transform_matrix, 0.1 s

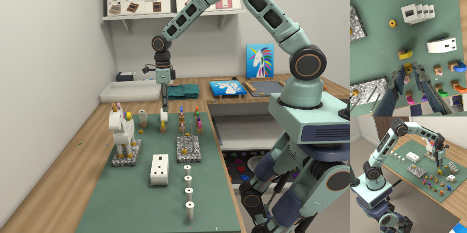R 534 -188 132, 1 -1 -100, 1 -100 1, 21. Base. Camera 453 825 547, 3 -91 -42, -100 -2 -4
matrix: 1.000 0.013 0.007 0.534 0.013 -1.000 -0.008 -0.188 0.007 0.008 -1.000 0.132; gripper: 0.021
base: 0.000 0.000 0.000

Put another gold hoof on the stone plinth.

matrix: 1.000 0.013 0.000 0.510 0.013 -1.000 -0.002 -0.143 0.000 0.002 -1.000 0.141; gripper: 0.016
